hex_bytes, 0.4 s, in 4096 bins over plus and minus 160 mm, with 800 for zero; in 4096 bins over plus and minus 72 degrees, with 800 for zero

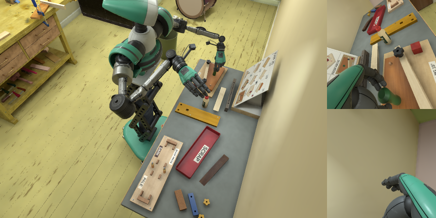R 185 765 671, 67 57 -47, -1 -63 -78, 96, tips 15 -12 123, 21 106 124, 4 106 125, -13 107 122, -28 104 102. L 417 1259 1329, -1 100 1, 6 -1 100, 34, tips 16 -22 125, 25 -72 126, 6 -71 125, -10 -42 57, -22 -41 51. Base. Camera 1375, 0 81 59, 100 0 0

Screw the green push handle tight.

80080080080080080000080080080080080080080080080080080080080080080080D7F17FE80180D30B9838008008007F47FE80080080080080180C84D7FD80B830800800800
